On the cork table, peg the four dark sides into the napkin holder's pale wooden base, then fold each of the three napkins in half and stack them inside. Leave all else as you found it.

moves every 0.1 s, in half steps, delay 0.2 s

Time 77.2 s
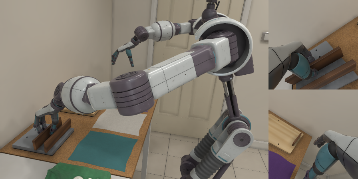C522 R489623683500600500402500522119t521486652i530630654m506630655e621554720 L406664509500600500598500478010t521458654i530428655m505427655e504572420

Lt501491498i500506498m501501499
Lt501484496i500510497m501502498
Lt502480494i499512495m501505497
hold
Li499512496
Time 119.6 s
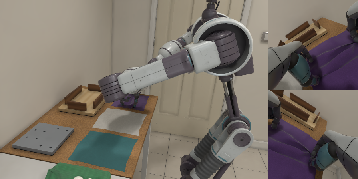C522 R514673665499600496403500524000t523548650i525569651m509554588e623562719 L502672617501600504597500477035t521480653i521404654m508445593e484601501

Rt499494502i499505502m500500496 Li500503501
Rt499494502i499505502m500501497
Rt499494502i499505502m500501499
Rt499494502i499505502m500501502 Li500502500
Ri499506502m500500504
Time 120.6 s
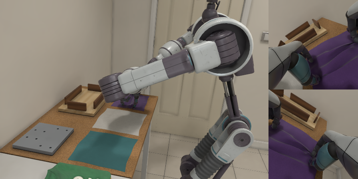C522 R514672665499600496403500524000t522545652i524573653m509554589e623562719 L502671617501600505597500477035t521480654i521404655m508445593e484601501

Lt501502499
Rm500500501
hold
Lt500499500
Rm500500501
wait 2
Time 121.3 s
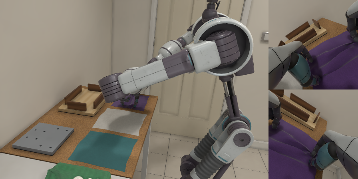C522 R514672665499600496403500524000t522545652i524574653m509554591e623562719 L502672617500600505597501477036t521481653i521404655m508445593e484601502

hold
Lt499499500
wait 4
Lt499498501
hold
hold
Li501502499
hold
Lt499499499
hold
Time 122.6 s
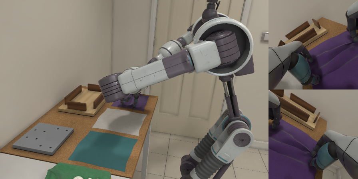C522 R514672665499600496403500524000t522545652i524574653m509554591e623562719 L502671617501600504597500477035t522480654i521403654m508445593e484601501

hold
Li500502501
hold
Rt499494501m500500501
Rt499493501i499505501
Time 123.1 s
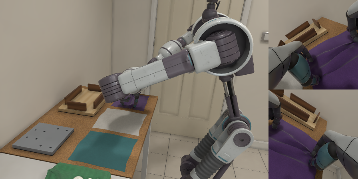C522 R514672665499600496403500524000t522545652i524574653m509554591e623562719 L502672617501600504597500477035t521480653i522404654m508445593e484601502

Rt499492501m499500502 Li500502500
Rt500492502i499506502
Rt500491502i499507502
Rt500491502i499508502
Rt499491502i498509502
Rt499490502i498510502
Ri498510502
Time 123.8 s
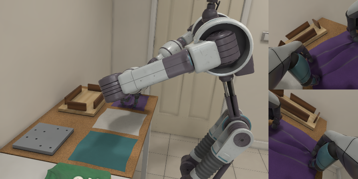C522 R514672665499600496403500524005t522539653i524576654m508554593e623562719 L502672617501600505597501477035t521480653i521404654m508445593e484601502

Rt499490501i498510502
Rt499491501
Ri498510502
Rt500494501
Lt501500500
Rt500496501i498510502
hold
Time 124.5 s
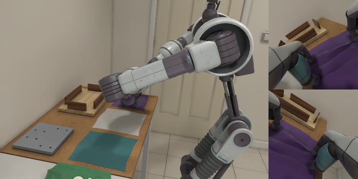C522 R515672665499600496403500524011t521535654i523578655m508554593e623562719 L502672617500600505597501477035t521480653i521404654m508445593e484601502

Rt500497501i498511502
Rt500498501
hold
Li500503501
Rt500498500i498511501
Rt501499500 Lt500501500
L500512500
hold
Rt501499500
Rt501500500 Li500501499
hold
Rt501502500i500503501
Rt501506499i501496499m500500498
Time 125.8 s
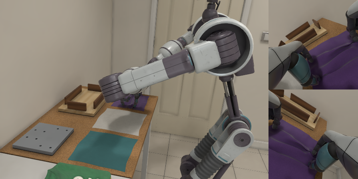C522 R515672665499600496403500524012t521535653i523580655m508554593e623562719 L502672617500600505597501477035t522481653i521404655m508445593e484601502

Rt501510498i501492498m501499496
R498510502i501491498
Ri501495499m500500496
Rt501508498i500499500m500500496
Rt501506499i500502501m500500496
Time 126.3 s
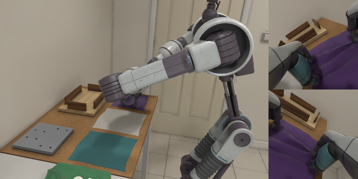C522 R515672665500600496403501524006t521537653i524572653m509554589e623562719 L502672617501600504597501477035t521480653i521404654m508445593e484601502

Rt500505499i499503501m500500496
Rt500504500i499503501
Rm500501499 Lt500500501
Rt501504500i500503501m500500502
Rm500500503
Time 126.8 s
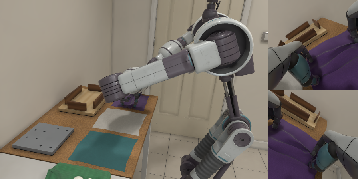C522 R515672665500600496403501524007t521537654i524574654m509554584e623562719 L502672617501600504597500477035t521480653i521404654m508445593e484601502

Ri500501500m500500504
Rt500504499m500500503 Li501502501
Rm500500503
hold
Rm500500502 Lt499500499
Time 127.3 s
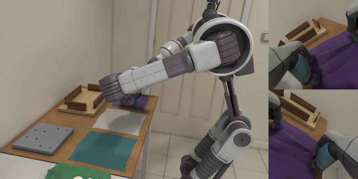C522 R515672665500600496403501524008t521536654i524575654m509554589e623562719 L502671617501600504597500477035t522480654i522404655m508445593e484601502

hold
Li500501500
Ri500501501
Rm500500501
hold
Li500501499
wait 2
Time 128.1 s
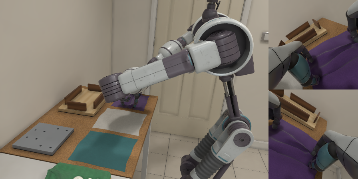C522 R515672665500600496403501524008t521536654i524575655m509554591e623562719 L502672617500600505597501477035t521480653i521404655m508445593e484601502

Lt501501500i500501500
hold
Lt501501501
hold
Rt501506499i500499500
Rt501510498i500496499m500500497
Rt501512497i501494498m500500496 Li500502501
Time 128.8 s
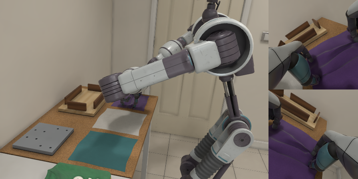C522 R515672665500600496403501524008t521536654i524575655m509554591e623562719 L502672617501600504597500477034t521479653i521403654m508445593e484601502

Ri501494498
Rm500500496 Lt501502500
Rm500500496
Rm500500496 L502512498
Rt500501500m500500496
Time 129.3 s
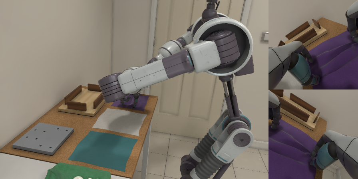C522 R514672665499600496403500524000t522547651i525571653m509554585e623562719 L502671617501600504597501477035t521481654i521405655m508445593e484601502

Rm500500496 Li500499500
hold
Rm500501497
Rt500501500
Rm500501499
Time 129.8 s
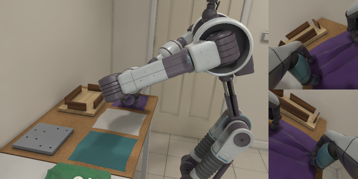C522 R514672665499600496403500524000t522548651i525571653m509555579e623562719 L502671617501600504597500477035t521480653i521404655m508445593e484601502

Ri500496499 Lt501501499
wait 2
Rt500501500
Lt499499501
hold
Li500499500
Rt500502500
hold
Ri501495499
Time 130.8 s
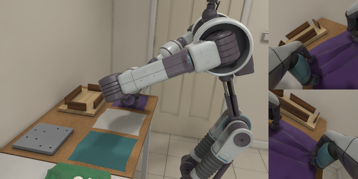C522 R514672665499600496403500524000t522549652i524571654m509555579e623562719 L502671617501600504597500477035t522480653i521403655m508445593e484601502

hold
hold
Rt500502499i500495499
hold
Ri501495499 Lt499500499
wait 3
Rt500503500
hold
Ri500495498
Ri501494498
hold
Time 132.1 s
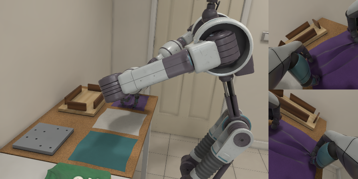C522 R514672665499600496403500524000t522550652i525570654m509555579e623562719 L502672617500600505597501477035t521480653i521404654m508445593e484601502

Rt501503499
Lt500500501
hold
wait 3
Li500500501
hold
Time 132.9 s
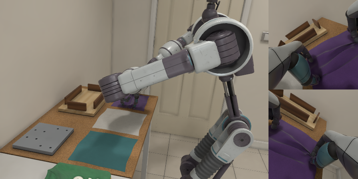C522 R514672665499600496403500524000t522550652i525570654m509555579e623562719 L502671617501600504597500477035t521480653i521404655m508445593e484601502

Lt501501500
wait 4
Li500500499
hold
hold
Lt500501500
hold
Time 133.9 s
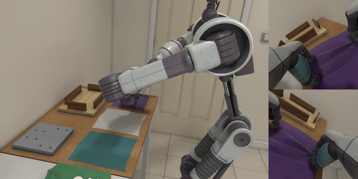C522 R514672665499600496403500524000t522550652i525570654m509555579e623562719 L502672617501600504597500477035t521480653i521404654m508445593e484601502

hold
hold
Lt500501500
Li500500501
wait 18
Lt500499500
hold
hold
hold
hold
hold
Li500499500
hold
hold
hold
Lt500501500
hold
hold
hold
hold
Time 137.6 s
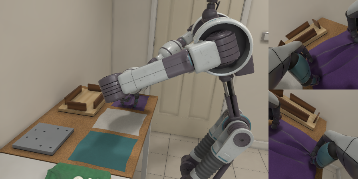C522 R514672665499600496403500524000t522550652i525570654m509555579e623562719 L502672617501600504597500477035t522480653i522404654m508445593e484601502

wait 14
Li501500500
hold
hold
R502492500 L500494500
R502474498 L500478500
R500456498 L500460502e490476501
R500452500 L502452500i499500500e488472503
R500452500 L502450502e490474503
R500454498 L502454502e492480503
R498456500 L498456504e492478503
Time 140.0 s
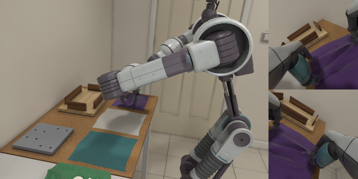C522 R514664665499600496403500524000t522549652i525569654m509555579e627558720 L502663617501600504597500477036t522481653i522403654m508445593e482596502

R498464500 L500464502e492482503
R500478500 L500478500
hold
L500502500
hold
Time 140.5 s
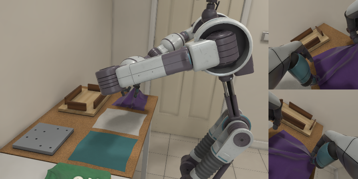C522 R514655665499600496403500524000t522549652i525569654m509555579e629555719 L502654617502600504597499477036t522481653i521403654m508445593e481592502

hold
hold
hold
hold
hold
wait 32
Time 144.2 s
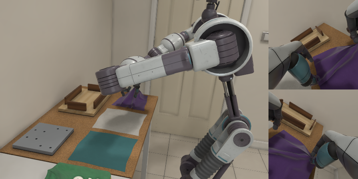C522 R514655665500600496403501524000t522549652i525569654m509555579e629555719 L502654617502600504597499477036t522481653i521403654m508445593e481592503

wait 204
Lt500502500i500498500
Lt500506500i500494500
Lt500509500i500491500
Lt500511500i500490500
Lt500511500i500489500
Lt500511500i500489500
Lt500511500i500489500
Lt500511500i500490500
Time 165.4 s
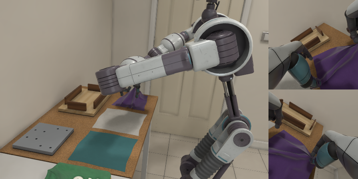C522 R514655665500600496403501524000t522549652i525569654m509555579e629555719 L502654617502600504597499477056t521494653i521389655m508445593e481593503

Lt500511500i500492500
Lt500511498i500491498
hold
Lt500504499
hold
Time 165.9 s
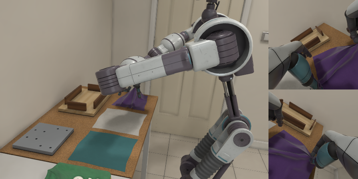C522 R514655665500600496403501524000t522549652i525569654m509555579e629555719 L502654617502600504597499477082t521512652i521374654m508445593e481593503

hold
hold
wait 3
L502502500t500497501i500510502
L502506498t500493502i500513502
L504508498t500490501i500514501
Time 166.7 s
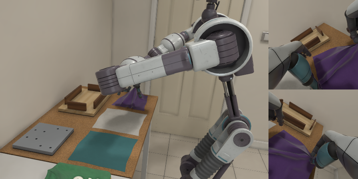C522 R514655665500600496403501524000t522549652i525569654m509555579e629555719 L502654617502600504597499477084t521514652i521373653m508445593e481593503

L504510500t500489501i500512500
L504510500t500490500i500511500
L504510500t500490500i500511500
L504510500t500490500i500510500
L504512500500502500500t500490500i500511500
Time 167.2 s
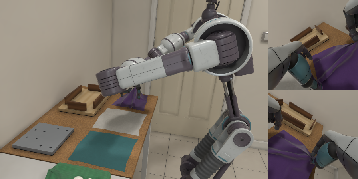C522 R514655665500600496403501524000t522549652i525569654m509555579e629555719 L503657617502600504597499477057t521498654i521395654m508445593e482594503

L504512498t500490499i501511500
L504510498t500490500i500505500
L504510500t500490500i500505500
L504510500t500490500i500503500
L506510501t500498500i500504500m500500499
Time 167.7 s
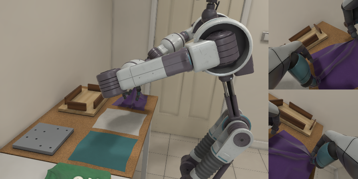C522 R514655665500600496403501524000t522549652i525569654m509555579e629555719 L504660617502600504597499476036t521482653i522407654m508445593e482596503

L506510501t501489498i502515497m500500497
L504510500t500499500i500501500m500501500e500500500
L504512498m500500501
L504512498t500501501i499492502
L504512500t500499500
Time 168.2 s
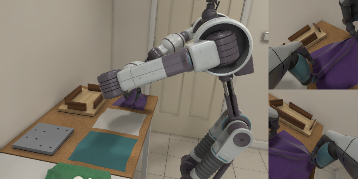C522 R514655665499600496403500524000t522549652i525569654m509555579e629555719 L505662617502600504597499476025t522475653i522413654m509446592e483597503

L504510500i500499500
L504510500
L504510498
L504510500502502500500
L504510500
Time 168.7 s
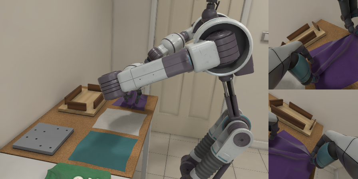C522 R514655665500600496403501524000t522549652i525569654m509555579e629555719 L507665617502600504597499476026t522474653i522410655m509446593e484599503

L502508498
L502508498
L502506500
L502504500
hold
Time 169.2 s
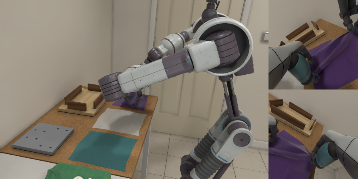C522 R514655665500600496403501524000t522549652i525569654m509555579e629555719 L507668617502600504597499475026t522474653i522410655m509446593e484601503

hold
hold
L500512500e500500504
L500522500e502504504
L500524500
L500516500
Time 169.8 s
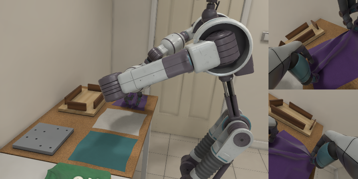C522 R514655665500600496403501524000t522549652i525569654m509555579e629555719 L508670617502600504597499475026t522474653i522410655m509446593e484601503

L500510500
hold
hold
Li500499500
L502508500498500498500t500502500i499496500
Lt500506500i499492500
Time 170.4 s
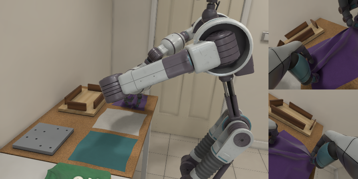C522 R514655665500600496403501524000t522549652i525569654m509555579e629555719 L507672617501600505597500475025t522474653i522411654m509446593e485602503

Lt500509500i499487500
Lt500511500i499482500
Lt500514500i499476500
Li499475500
Lt500506500i500478499
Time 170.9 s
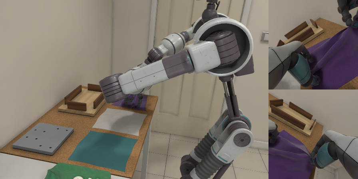C522 R515655665499600496403500524000t522549652i525569654m509555579e629555719 L508672617501600505597500475042t521486653i522401654m509446593e485602503

Lt500501500
hold
Lt500492500i500507501m500500499
Lt501483500i501520502m500500497
Lt501473498i502531501m500501496
